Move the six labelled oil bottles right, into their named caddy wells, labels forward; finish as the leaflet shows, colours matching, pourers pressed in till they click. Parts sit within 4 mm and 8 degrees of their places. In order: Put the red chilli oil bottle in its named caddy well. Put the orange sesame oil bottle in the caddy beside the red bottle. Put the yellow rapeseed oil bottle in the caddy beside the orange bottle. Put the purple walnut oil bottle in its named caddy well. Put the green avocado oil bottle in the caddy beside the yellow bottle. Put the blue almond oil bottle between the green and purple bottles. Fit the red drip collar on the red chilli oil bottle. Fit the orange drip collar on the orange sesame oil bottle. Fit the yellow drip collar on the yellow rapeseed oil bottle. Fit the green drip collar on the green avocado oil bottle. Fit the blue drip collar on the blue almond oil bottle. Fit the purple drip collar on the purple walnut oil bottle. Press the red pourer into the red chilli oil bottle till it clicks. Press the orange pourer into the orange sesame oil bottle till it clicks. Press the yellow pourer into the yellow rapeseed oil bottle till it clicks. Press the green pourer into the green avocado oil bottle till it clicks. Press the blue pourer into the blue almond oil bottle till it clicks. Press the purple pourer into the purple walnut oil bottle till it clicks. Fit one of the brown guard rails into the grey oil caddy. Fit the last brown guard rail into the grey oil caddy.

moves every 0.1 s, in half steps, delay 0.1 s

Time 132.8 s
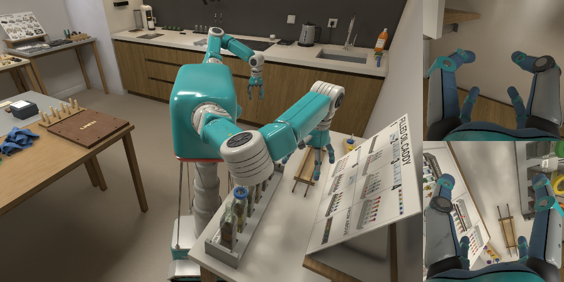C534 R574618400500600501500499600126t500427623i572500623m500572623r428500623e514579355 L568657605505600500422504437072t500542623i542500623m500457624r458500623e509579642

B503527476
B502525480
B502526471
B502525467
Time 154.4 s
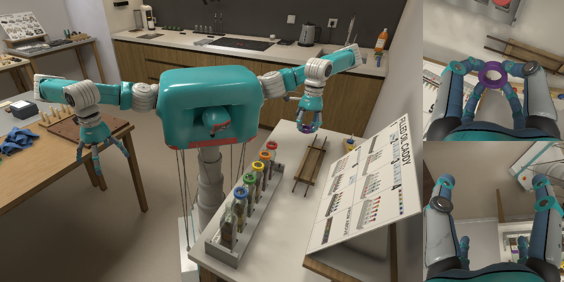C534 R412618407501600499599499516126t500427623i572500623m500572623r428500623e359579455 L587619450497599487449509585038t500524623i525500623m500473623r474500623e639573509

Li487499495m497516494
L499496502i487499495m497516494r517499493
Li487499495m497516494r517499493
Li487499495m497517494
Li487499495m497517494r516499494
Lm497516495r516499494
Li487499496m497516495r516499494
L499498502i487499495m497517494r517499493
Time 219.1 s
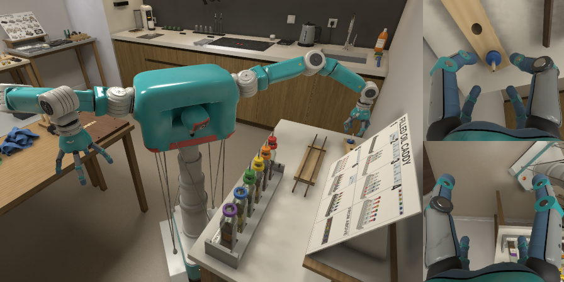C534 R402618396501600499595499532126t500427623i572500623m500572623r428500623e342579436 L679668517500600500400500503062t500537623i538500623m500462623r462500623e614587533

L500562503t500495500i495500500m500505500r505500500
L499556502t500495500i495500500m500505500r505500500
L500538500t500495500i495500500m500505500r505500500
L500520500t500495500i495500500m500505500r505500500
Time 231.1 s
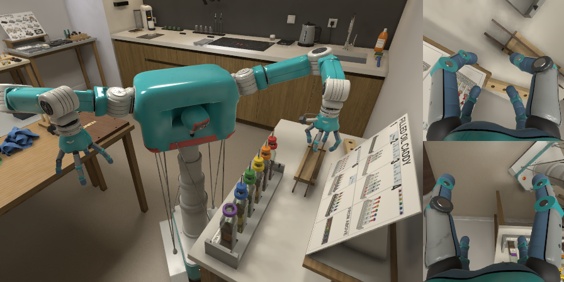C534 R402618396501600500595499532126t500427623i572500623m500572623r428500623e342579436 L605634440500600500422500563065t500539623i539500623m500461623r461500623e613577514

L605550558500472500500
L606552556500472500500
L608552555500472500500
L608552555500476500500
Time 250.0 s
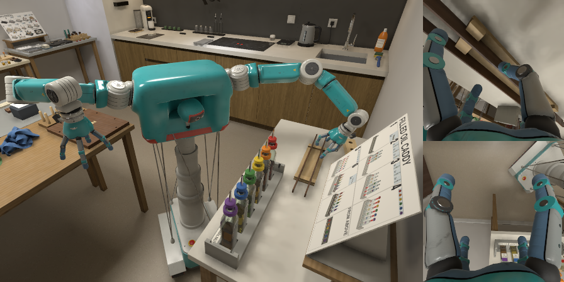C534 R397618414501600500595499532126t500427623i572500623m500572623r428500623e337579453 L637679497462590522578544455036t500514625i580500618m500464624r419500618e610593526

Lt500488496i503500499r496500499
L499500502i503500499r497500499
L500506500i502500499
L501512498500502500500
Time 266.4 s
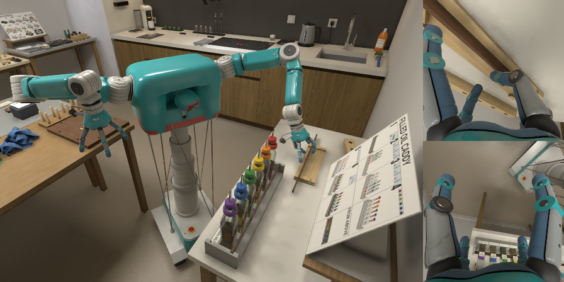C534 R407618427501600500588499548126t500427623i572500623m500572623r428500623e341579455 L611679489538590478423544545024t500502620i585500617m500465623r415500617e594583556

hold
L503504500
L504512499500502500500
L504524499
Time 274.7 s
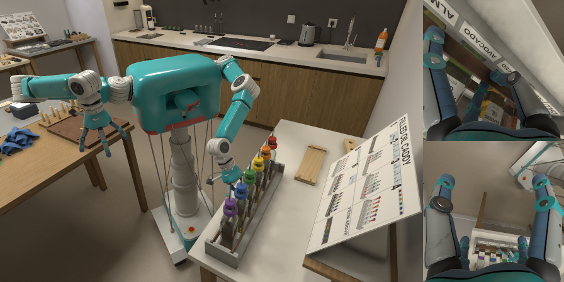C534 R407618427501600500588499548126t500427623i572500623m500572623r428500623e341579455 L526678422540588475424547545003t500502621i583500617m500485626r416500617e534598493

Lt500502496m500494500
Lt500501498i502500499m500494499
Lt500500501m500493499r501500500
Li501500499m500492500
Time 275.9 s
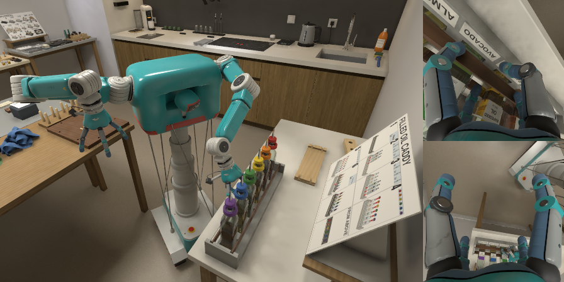C534 R407618427501600500588499548126t500427623i572500623m500572623r428500623e341579455 L526677422540588476424547545070t500538625i552500624m500455624r447500623e534597493

L495480504t500524498i510500499r494500500e500480503
L490478506t500511499r493500500e496478501
L484480509i504500500r495500500
L479476510
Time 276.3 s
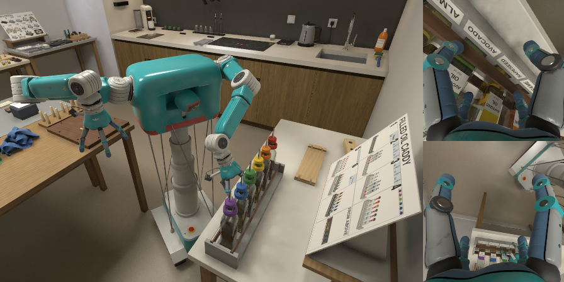C534 R407618427501600500588499548126t500427623i572500623m500572623r428500623e341579455 L524673423540588475424547545109t500561623i561500623m500439623r440500623e534593494

L463468515
L447456521
L435458529
L436468533
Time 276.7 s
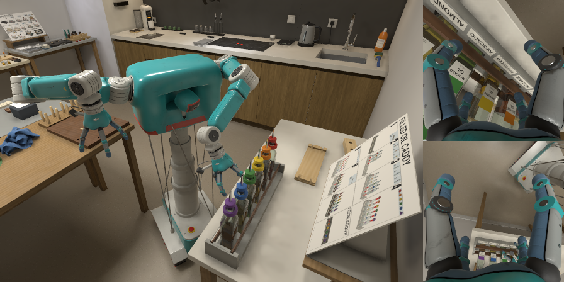C534 R407618427501600500588499548126t500427623i572500623m500572623r428500623e341579455 L514665427540588475424547545110t500562623i562500623m500439623r439500623e530586494

L452484527
L473494520
L486498512
hold
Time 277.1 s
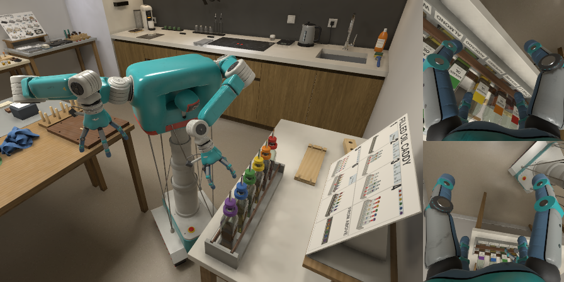C534 R407618427501600500588499548126t500427623i572500623m500572623r428500623e341579455 L506663432540588475424547545110t500562623i562500623m500439623r439500623e528583494

hold
hold
hold
hold
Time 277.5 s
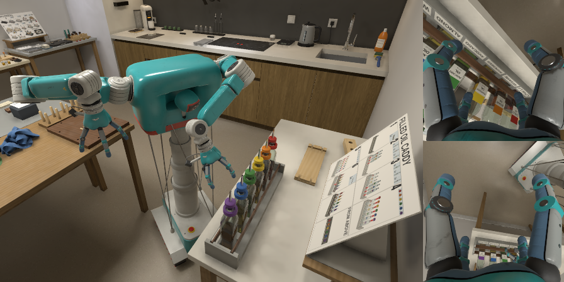C534 R407618427501600500588499548126t500427623i572500623m500572623r428500623e341579455 L506663432540588475424547545110t500562623i562500623m500439623r439500623e528583494

hold
hold
hold
hold
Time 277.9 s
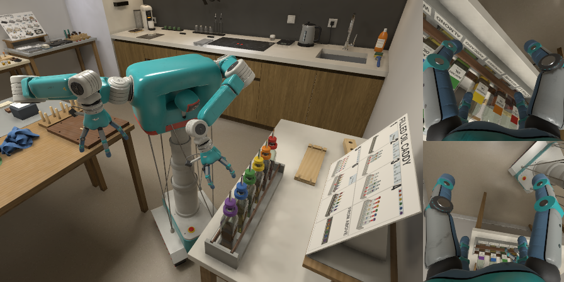C534 R407618427501600500588499548126t500427623i572500623m500572623r428500623e341579455 L506663432540588476424547545110t500562623i562500623m500439623r439500623e528583494

done
